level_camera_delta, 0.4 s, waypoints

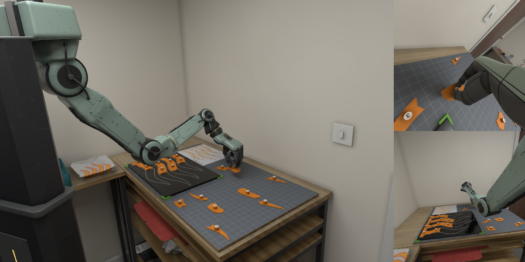R 139 547 1206, 3 100 -1, 88 -3 -47, 2, tips 19 40 148, 21 71 150, 8 52 81, -13 50 73. Base. Camera 628, -2 29 96, 100 7 0

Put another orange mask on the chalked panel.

R424500517500442500498t501503499i501498499m500500500r500500500 B500500500
